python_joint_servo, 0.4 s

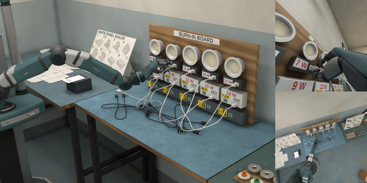R joints -52 59 66 -55 23, 567 684 202, 40 88 -25, 45 5 89, 14, tips 15 27 125, 16 67 125, 7 43 74. Torso joints 473. Base. Camera 1740 -666 802, -67 64 -38, 71 71 -5
arm.servo_j([-0.902, 1.030, 1.147, -0.954, 0.408])
arm.gripper.move(0.014)
arm.move_thumb(0.015, 0.027, 0.125)
arm.move_index(0.016, 0.067, 0.125)
arm.move_middle(0.007, 0.043, 0.074)
torso.move(0.473)
base.move(0.000, 0.000, 0.000)

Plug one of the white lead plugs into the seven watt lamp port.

arm.servo_j([-0.893, 0.916, 1.185, -0.580, 0.751])
arm.gripper.move(0.013)
arm.move_index(0.015, 0.067, 0.125)
arm.move_middle(0.007, 0.044, 0.074)
